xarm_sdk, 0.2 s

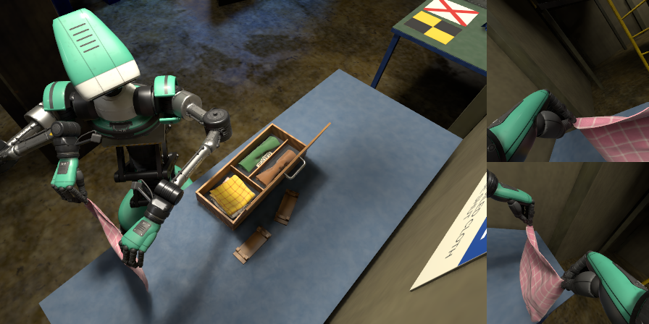R 487 -46 1177, 28 15 -95, 94 -23 25, 0, tips 16 46 125, 22 54 127, 4 46 125, -13 47 122, -28 49 110. L 696 114 1176, 39 -31 -87, -68 53 -50, 0, tips 13 -47 123, 23 -47 125, 4 -46 125, -12 -47 122, -27 -49 109. Base. Camera 1006 386 2069, -56 8 -82, 11 99 2
right.set_servo_cartesian([487.1, -46.2, 1176.9, 165.4, -12.1, 79.3])
right.set_gripper_position(0)
right.move_thumb(16.2, 45.8, 124.9)
right.move_index(22.2, 54.3, 126.8)
right.move_middle(3.9, 45.8, 125.1)
right.move_ring(-12.8, 46.8, 121.7)
right.move_little(-27.6, 49.0, 109.6)
left.set_servo_cartesian([696.2, 114.1, 1176.1, -150.0, -0.1, -128.0])
left.set_gripper_position(0)
left.move_thumb(13.4, -47.0, 122.5)
left.move_index(22.9, -47.4, 124.7)
left.move_middle(3.7, -46.5, 125.2)
left.move_ring(-12.2, -47.4, 121.9)
left.move_little(-27.3, -49.4, 109.4)
base.move(0.0, 0.0, 0.0)

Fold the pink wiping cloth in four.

right.set_servo_cartesian([489.6, -47.7, 1175.8, 165.6, -12.1, 79.3])
right.set_gripper_position(3)
right.move_thumb(17.6, 67.9, 115.8)
right.move_index(19.6, 37.7, 120.4)
right.move_middle(4.6, 40.9, 122.5)
left.set_servo_cartesian([699.1, 112.8, 1174.8, -150.0, -0.1, -128.0])
left.move_thumb(17.3, -61.3, 116.2)
left.move_index(20.1, -36.6, 120.5)
left.move_middle(4.5, -40.8, 123.0)
left.move_ring(-12.2, -48.1, 121.9)
base.move(-17.8, 13.8, -0.8)
